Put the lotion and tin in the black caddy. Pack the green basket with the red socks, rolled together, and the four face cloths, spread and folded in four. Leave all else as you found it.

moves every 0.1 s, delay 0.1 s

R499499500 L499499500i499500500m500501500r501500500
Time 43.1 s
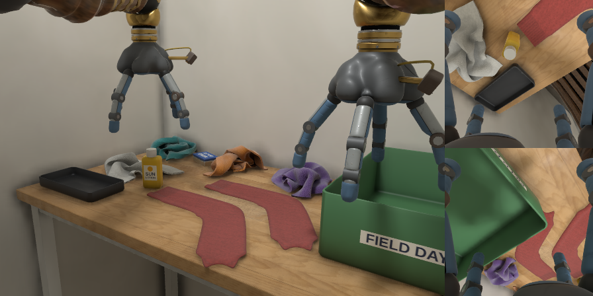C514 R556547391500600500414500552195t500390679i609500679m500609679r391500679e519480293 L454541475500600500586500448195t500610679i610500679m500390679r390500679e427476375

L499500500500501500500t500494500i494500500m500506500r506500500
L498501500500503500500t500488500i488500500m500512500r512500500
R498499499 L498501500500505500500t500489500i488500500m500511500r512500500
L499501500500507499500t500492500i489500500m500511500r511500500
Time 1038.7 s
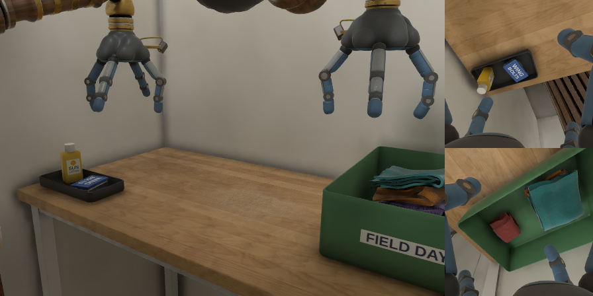C514 R571528430501600501594499466148t500416679i646500658m500583679r354500658e500478354 L439534485500600500599500484150t500586680i646500657m500415679r354500658e369480409

R484499494500493500500t500483500m500518500 L502498494t500514500m500482499
R485499494500493500500m500515500 L502498494t500510501m500486500
R484499494500493500500t500494501 L502499494t500506501
R484499494500493500500t500495500 L501499493t500505499
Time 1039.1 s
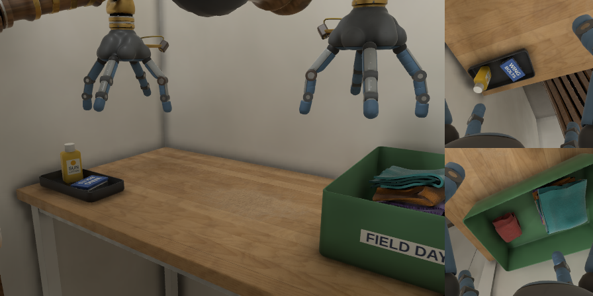C514 R565528428501600502597499475189t500396679i646500658m500604679r354500658e495480350 L440533483500600500599500484189t500604679i646500657m500395679r354500658e367480409

R484499494500494500500 L501498493
R484499494500494500500t500499499 L501498494
R484499494500493500500 L502498494
R485500494500493500500 L502498494
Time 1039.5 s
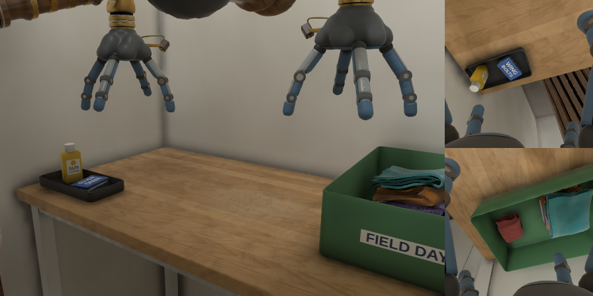C514 R558527425502600502599499486195t500390679i646500658m500610679r354500658e490481347 L441533480500600500599500484195t500610678i646500657m500390679r354500658e366480409

R485499495500493500500 L502498494
R484499495500493500500 L501499494
R484499494500493500500 L501499494
R484499494500493500500 L501498494
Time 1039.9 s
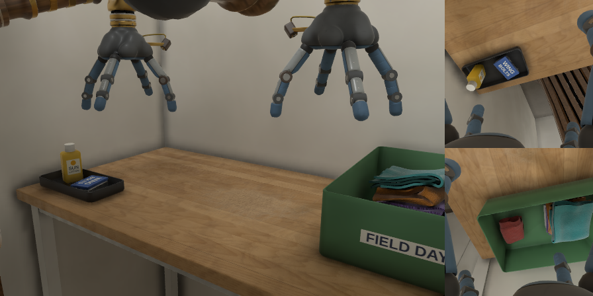C514 R551527423502600502600498498195t500390679i646500658m500610679r354500658e485481343 L442533477500600500599500484195t500610678i646500657m500390679r354500658e365480409

R485499494500493499500 L502498493
R484500494500493499500 L502499493
R484499494500493500500 L502498494
R484499494500493500500 L502498494
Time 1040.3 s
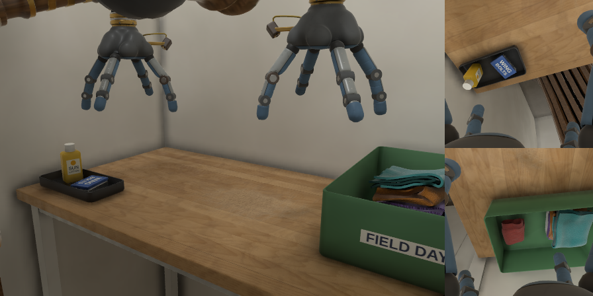C514 R544527421503600503600497509195t500390679i646500658m500610679r354500658e480481338 L443532475500600500599500484195t500610678i646500657m500390679r354500658e364480409

R485499494501493500500 L502498494
R485499494500494500500 L502498494
R485499494500494500500 L502499493
R484499494500493500500 L502499493
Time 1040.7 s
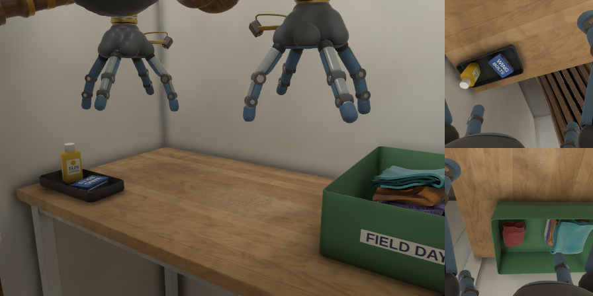C514 R537527418503600503598497520195t500390679i646500658m500610679r354500658e476481334 L444531473500600500599500484195t500610678i646500657m500390679r354500658e363480409

R484499494500493500500 L501498494
R485499494500493500500 L501498494
R484500494500493500500 L502499494
R484499495500493500500e489500493 L502499494
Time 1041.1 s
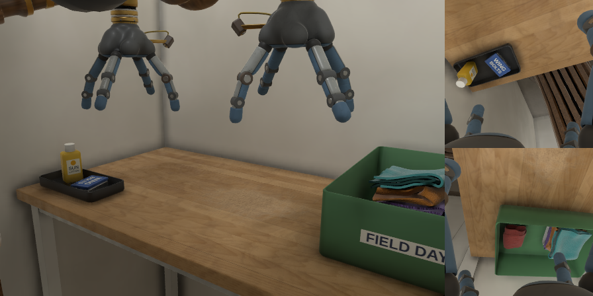C514 R530527416502600504595497530195t500390679i646500658m500610679r354500658e471480330 L445531470500600500599500484195t500610678i646500657m500390679r354500658e363480409

R485499494500493500500 L502498494
R487499494500494499500 L501498494
R487499495501495499500 L501498494
R490500496500496500500 L501499495
